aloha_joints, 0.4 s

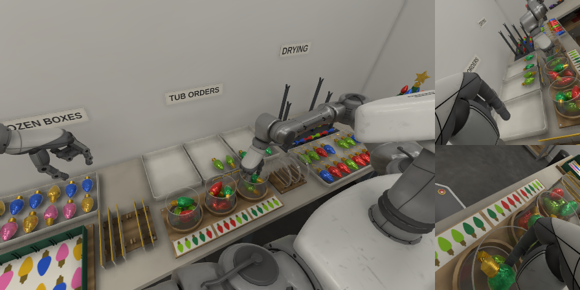R joints 76 55 -73 133 92 -65 -14, 459 -73 72, 7 -25 -97, -26 93 -26, 21, tips 14 24 134, 16 74 135, 7 48 68, -12 47 60. L joints 75 104 -57 92 147 -78 -57, 522 481 313, 6 -16 -99, -36 92 -17, 28, tips 14 -21 134, 17 -81 136, 7 -47 80, -11 -44 71. Torso joints 594. Base. Camera 31 328 685, 69 -37 -62, -46 -89 2
[1.304, 1.810, -1.001, 1.613, 2.557, -1.368, -0.989, 0.27, 0.014, -0.021, 0.134, 0.017, -0.081, 0.136, 0.007, -0.047, 0.080, -0.011, -0.044, 0.071, 1.330, 0.956, -1.272, 2.316, 1.598, -1.130, -0.236, 0.21, 0.014, 0.024, 0.134, 0.016, 0.074, 0.135, 0.007, 0.048, 0.068, -0.012, 0.047, 0.060, 0.594, 0.000, 0.000, 0.000]

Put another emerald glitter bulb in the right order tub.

[1.304, 1.810, -1.001, 1.614, 2.557, -1.368, -0.988, 0.27, 0.013, -0.021, 0.134, 0.017, -0.081, 0.136, 0.007, -0.047, 0.079, -0.011, -0.044, 0.071, 1.334, 0.947, -1.285, 2.315, 1.582, -1.144, -0.224, 0.06, 0.014, 0.033, 0.132, 0.017, 0.066, 0.133, 0.007, 0.049, 0.067, -0.012, 0.047, 0.060, 0.594, 0.000, 0.000, 0.000]
